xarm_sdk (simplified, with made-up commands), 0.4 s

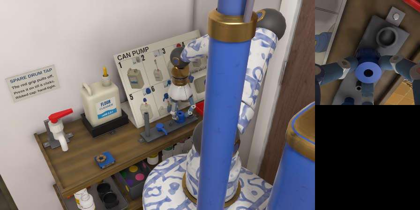R 413 -210 43, 0 0 -100, -98 19 0, 32, tips 0 -23 147, 22 13 147, -20 11 148. Base. Camera -275 437 781, 64 -50 -59, -63 -77 -3
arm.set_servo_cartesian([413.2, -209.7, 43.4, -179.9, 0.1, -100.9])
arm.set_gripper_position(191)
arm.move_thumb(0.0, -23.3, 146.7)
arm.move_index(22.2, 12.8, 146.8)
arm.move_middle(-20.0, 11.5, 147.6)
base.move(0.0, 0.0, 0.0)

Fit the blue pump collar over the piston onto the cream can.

arm.set_servo_cartesian([413.2, -209.8, 42.6, -179.9, 0.1, -100.9])
arm.set_gripper_position(85)
arm.move_thumb(0.0, -8.7, 140.6)
arm.move_index(4.2, 1.8, 137.8)
arm.move_middle(-2.5, 1.9, 138.3)
